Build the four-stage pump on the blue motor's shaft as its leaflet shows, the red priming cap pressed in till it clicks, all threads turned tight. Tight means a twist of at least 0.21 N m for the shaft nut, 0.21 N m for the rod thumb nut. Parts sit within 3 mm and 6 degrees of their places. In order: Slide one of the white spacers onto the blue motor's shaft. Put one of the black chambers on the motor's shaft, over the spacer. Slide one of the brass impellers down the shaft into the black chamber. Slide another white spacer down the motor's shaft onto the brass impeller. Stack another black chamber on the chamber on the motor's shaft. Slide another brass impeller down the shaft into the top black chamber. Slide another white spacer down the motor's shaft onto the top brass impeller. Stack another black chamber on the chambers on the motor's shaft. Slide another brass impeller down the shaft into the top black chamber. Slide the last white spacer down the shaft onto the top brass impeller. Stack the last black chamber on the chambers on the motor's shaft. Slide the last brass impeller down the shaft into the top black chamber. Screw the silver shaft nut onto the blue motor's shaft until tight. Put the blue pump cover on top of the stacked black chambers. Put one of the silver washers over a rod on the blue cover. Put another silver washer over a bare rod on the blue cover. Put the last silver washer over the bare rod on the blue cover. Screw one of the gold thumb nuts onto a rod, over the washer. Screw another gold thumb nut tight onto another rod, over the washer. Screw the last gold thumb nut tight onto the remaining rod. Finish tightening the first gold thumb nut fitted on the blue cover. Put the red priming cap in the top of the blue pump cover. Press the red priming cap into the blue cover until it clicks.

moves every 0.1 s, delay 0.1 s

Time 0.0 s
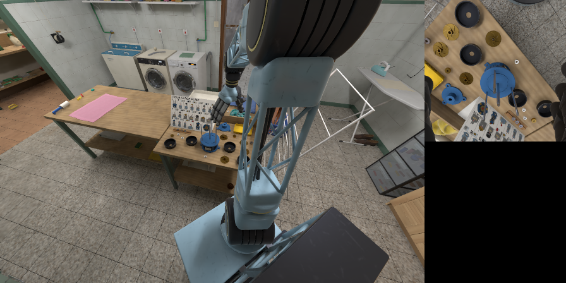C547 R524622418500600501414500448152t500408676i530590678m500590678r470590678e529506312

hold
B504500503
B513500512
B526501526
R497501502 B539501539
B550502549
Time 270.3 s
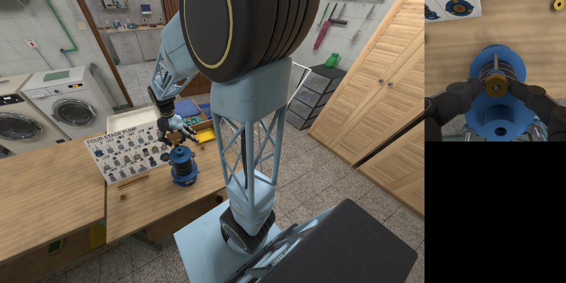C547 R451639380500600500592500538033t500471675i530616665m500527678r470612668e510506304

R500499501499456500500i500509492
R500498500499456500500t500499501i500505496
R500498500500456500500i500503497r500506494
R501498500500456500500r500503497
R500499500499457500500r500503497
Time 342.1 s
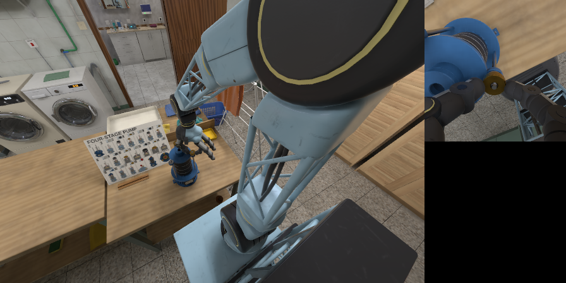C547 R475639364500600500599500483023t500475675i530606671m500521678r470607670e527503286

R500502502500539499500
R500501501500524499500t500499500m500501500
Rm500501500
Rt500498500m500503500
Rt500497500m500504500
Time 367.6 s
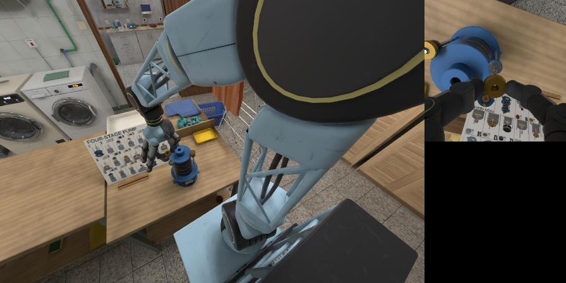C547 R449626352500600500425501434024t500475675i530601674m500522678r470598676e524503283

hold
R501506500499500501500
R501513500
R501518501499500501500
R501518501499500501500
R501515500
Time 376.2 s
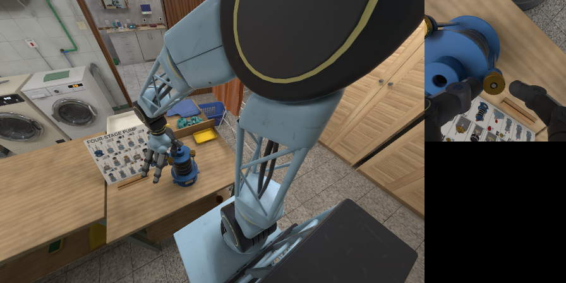C547 R449637352500600500462500408034t500470675i530622660m500527678r470625657e521503290

R500501499499455500500t500504500m500496500
R500502499499459500500t500504500m500496500
R500502500500486500500t500501500m500499500
R500502500500519500500t500504499i500501499m500494498r500500499
R500502500500539500500t500507498i500496503m500489496r500496503
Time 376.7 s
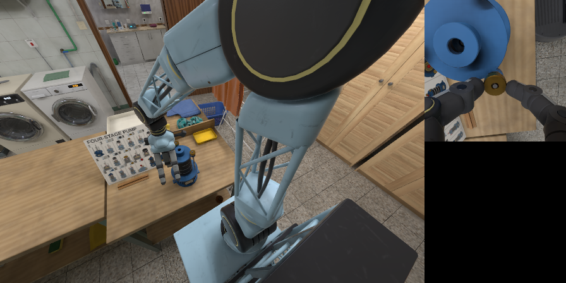C547 R449638352500600500525500403026t500474676i530622659m500523678r470623659e521503290

R501502500500544500500t500509497i500492506m500486495r500492506
R501501500501544500500i500491507r500493506
R501501500500544500500t500510497i500494504m500487496r500495504
R501501500500544500500i500498501r500498502
R501501500500545500500i500499500r500497502
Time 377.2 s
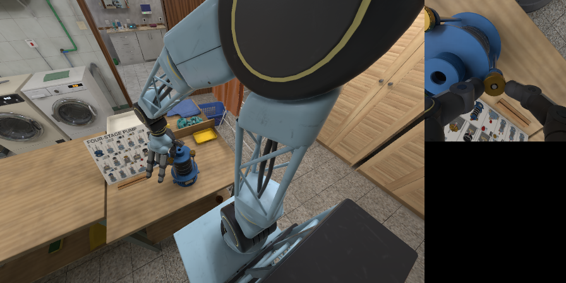C547 R449638352500600500455500411024t500474676i530609670m500521677r470611668e521503290

R501501499500545500500
R501501499500546500500
R501501499500545500500
R501501499500545500500
R501501499500545500500
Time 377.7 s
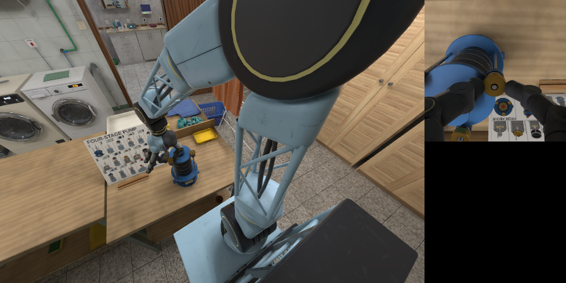C547 R449638352500600500405500468024t500474676i530602674m500521677r470606671e521503290

R501501499500545500500
R501501498500545500500
R500501498500545500500
R500501498500545500500t500507498i500506497m500489497r500501499
R500501498500545500500t500503499i500502499m500496499r500501500
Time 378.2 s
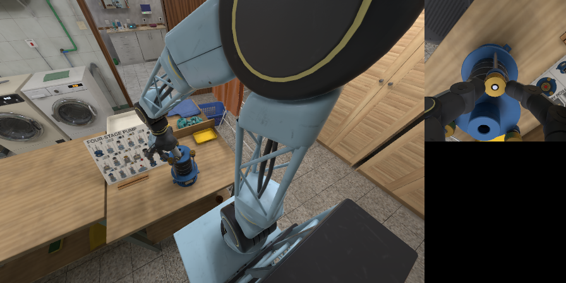C547 R449639352500600500411500545024t500475676i530602674m500522677r470606672e521503290

R500501498500545500500t500499500i500499500m500499500
R499501498500536500500m500500499r500502499
R499501499500519500500t500498500m500500499
Rr500499501
Rt500497500i500505498m500502500r500503498
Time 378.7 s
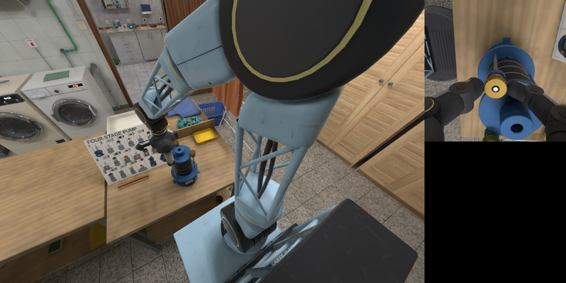C547 R449639352500600500455500589028t500474676i530602674m500525678r470607671e521503290

Rt500497500m500503500
R500500500500497500500
R500500501500483500500i500503498r500503498
R500500501500468500500i500510493r500507495
R500500500499459500500i500513490m500500501
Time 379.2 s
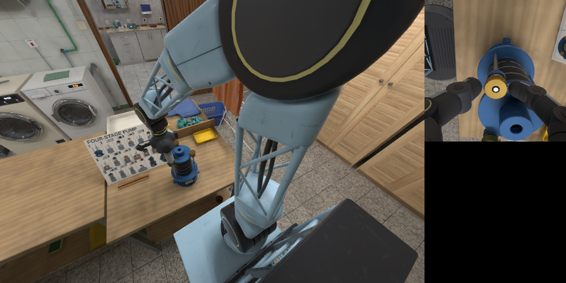C547 R449639352500600500448500585034t500470676i530606671m500527677r470608670e521503290

R500499500499457500500i500513490r500511491
R500499500500456500500i500510492
R500499500500456500500i500507494r500509493
R500499500500457500500r500508493
R499499501499457500500r500508493
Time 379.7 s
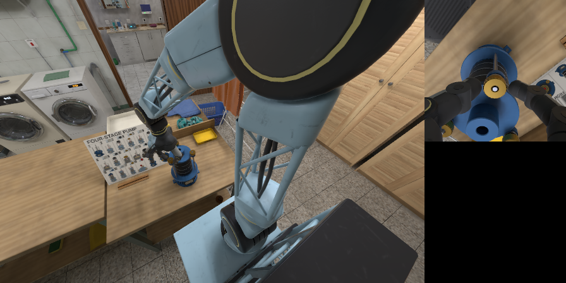C547 R449639352500600500404500527034t500470676i530622659m500528678r470616665e521503290

R500499500499457500500r500505496
R500498500500457500500i500501499r500505496
R500498500500457500500r500505496
R500498500500457500500r500503497
R500499500499457500500
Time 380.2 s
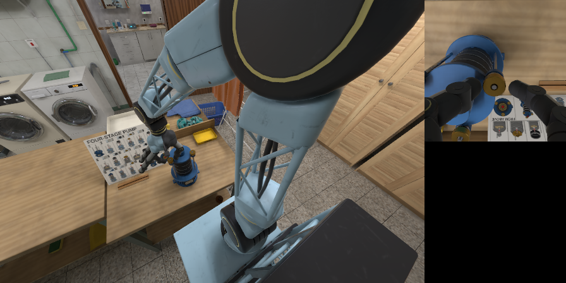C547 R449638352500600500411500454034t500470676i530624657m500528678r470623659e521503290

R500499499500457500500
R500500499500457500500t500501500m500498500
R500501500500457500500t500504501m500494500
R500501500499457500500t500504500
R500501500499457500500t500505500m500494500
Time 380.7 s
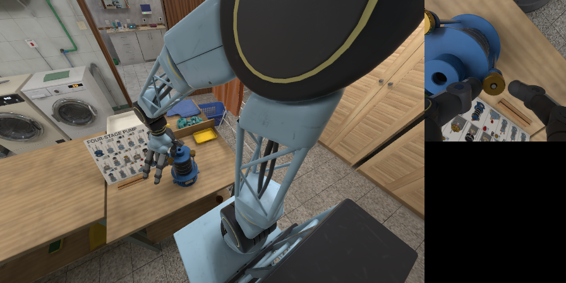C547 R449638352500600500467500405031t500471676i530625657m500526678r470625657e521503290

R500501500500457501500t500501499m500498499
R500502500500462501500t500504498i500498502m500493497r500497502
R500502500500490500500t500507497i500494505m500488495r500493506
R500502500500522499500t500510497i500493506m500485495r500493506
R500501500500540500500i500492506r500492506
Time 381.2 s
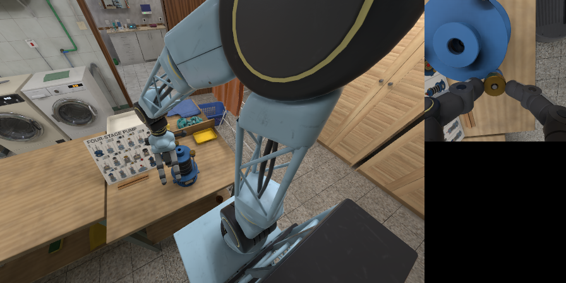C547 R449638352500600500526500404024t500474675i530623658m500522678r470622659e521503290

R500501500500544500500t500508498i500492506r500492506
R500501500500544500500i500492506r500492506
R500502500500544500500t500509498i500492505r500492505
R500501500500544500500i500492505r500492505
R500501500500544500500i500492505r500492505
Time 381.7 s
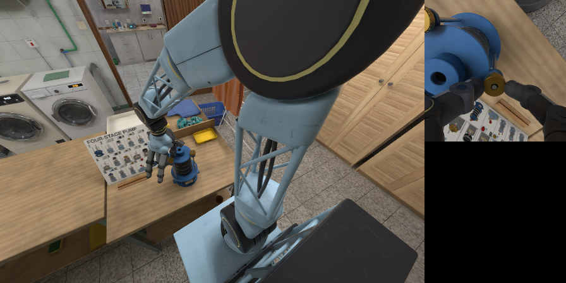C547 R449639352500600500455500411024t500474675i530611667m500521677r470610668e521503290

R500502500500543499500i500492505r500492505
R501502500500543500500i500492505r500492504
R501502500500544500500i500492504r500494503
R501501499500544500500
R501501499500543500500t500509497r500496502
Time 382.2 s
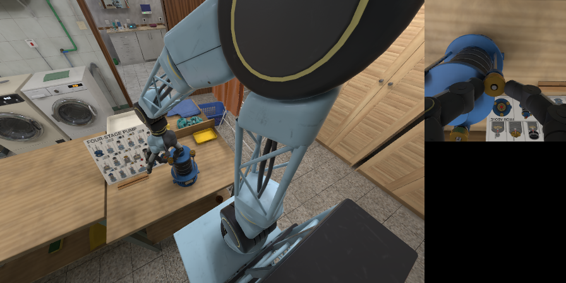C547 R449639352500600500406500466023t500474676i530599674m500521677r470598675e521503290

R501502499500543500500i500497501
R501502499500544500500
R501502499500544500500
R501501499500543500500
R500501499500543500500t500504499m500493498
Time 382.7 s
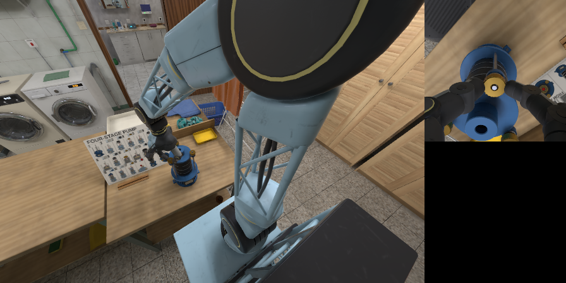C547 R449639352500600500408500540023t500475675i530594676m500521678r470595676e521503290

R500502499500544500500t500499500m500499500
R500502498500538500500m500501500
R500501499500510500500t500499500
R500500500500479500500t500499500
R500500500500460500500t500498500m500500499
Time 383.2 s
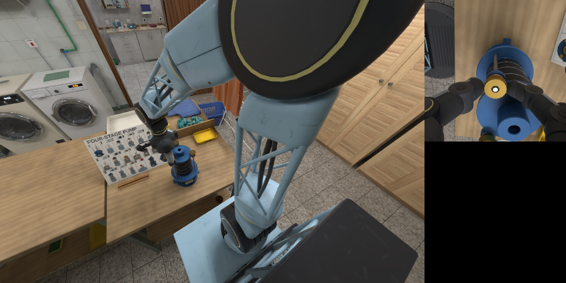C547 R449639352500600500446500584027t500473675i530594676m500524678r470595677e521503290

R500500500500456500500t500496500m500502499
R500500500499456500500t500497500
R500499500499457500500t500499500
R499499500500457500500i500512494m500502500r500511494
R499498500500457500500i500520489m500502501r500517491
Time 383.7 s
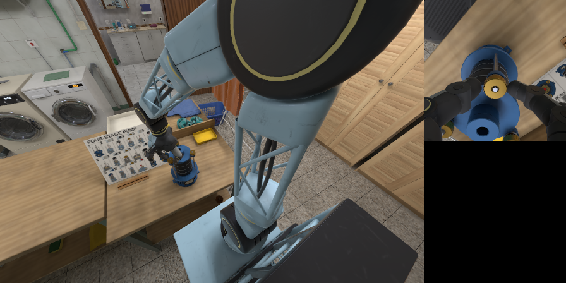C547 R449639352500600500404500528032t500470676i530594676m500526677r470595677e521503291

R500498500500456500500t500499500i500520489r500517490
R500498501499456500500i500518488r500516489
R500499500499457500500i500512491r500513490
R500499500500457500500i500508493r500511491
R500499499500457500500r500507494
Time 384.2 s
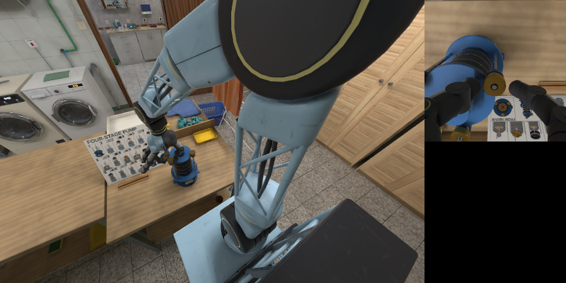C547 R449638352500600500411500454035t500470676i530620661m500528678r470617663e521503290

R500499499500457500500
R499499500500457500500t500501500m500498500r500502498
R500501501500457500500t500504501i500503497m500495500
R500501500499457500500m500495500
R501501499499457500500t500504500m500495500
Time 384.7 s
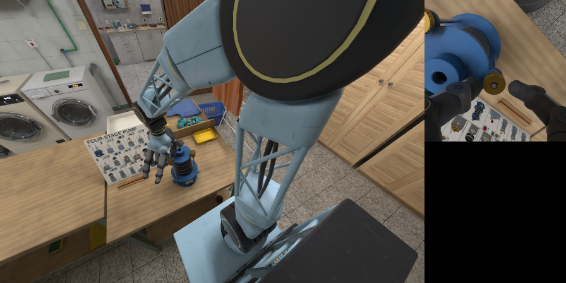C547 R449638352500600500467501405032t500471676i530621660m500526678r470624657e521503290

R500501500500457501500t500501500m500499500
R500502500500462501500t500503499i500503497m500495499r500499502
R500502500500490500500t500507497i500499500m500490496r500496504
R500502500500522499500t500510497i500496504m500485495r500493506
R500501500500540500500i500494505m500486495r500493506
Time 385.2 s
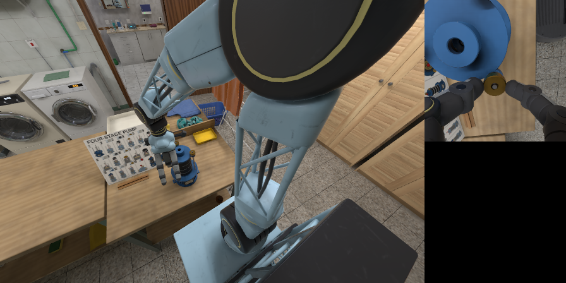C547 R449639352500600500522500402024t500474675i530618663m500522678r470623659e521503290

R500501500500544500500i500494504r500492506
R500501500500544500500i500494504r500492506
R500501500500544500500t500510497i500495504r500492506
R501501500500544500500i500493504r500492505
R501501500500543500500i500493504r500492505
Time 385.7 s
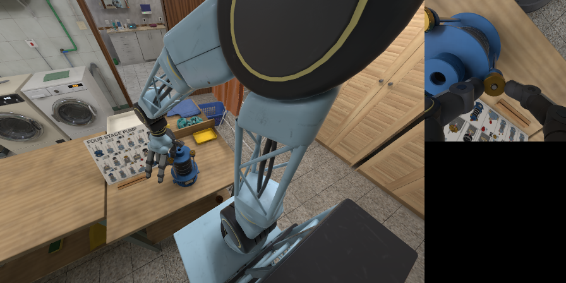C547 R449639352500600500455500411024t500474676i530610669m500521677r470612667e521503290

R500501500500543500500i500495503r500492505
R501501499500543500500i500495503r500492505
R501501499500544500500
R501501499500543500500
R501501499500543500500
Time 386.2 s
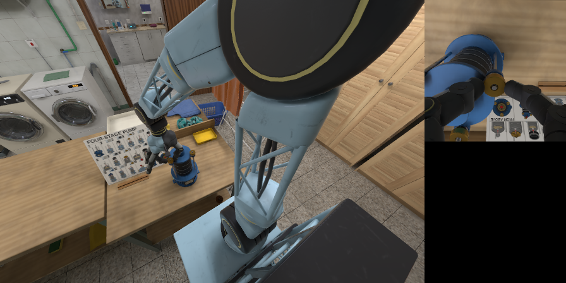C547 R449639352500600500406500466024t500474676i530602674m500521677r470601674e521503290

R501501499500543500500
R501501499500544500500
R500501499500543500500
R500501499500543500500
R500501499500543500500t500504499m500493498
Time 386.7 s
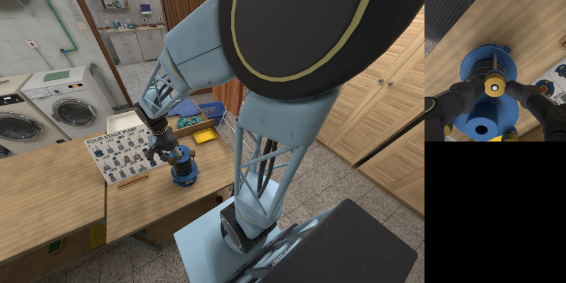C547 R449639352500600500408500540024t500475675i530600674m500522677r470599675e521503290

R500501498500543500500t500499500m500499500
R500501498500541500500m500501500
R500501499500527500500t500499500
Rt500499500
Rt500498500m500500499
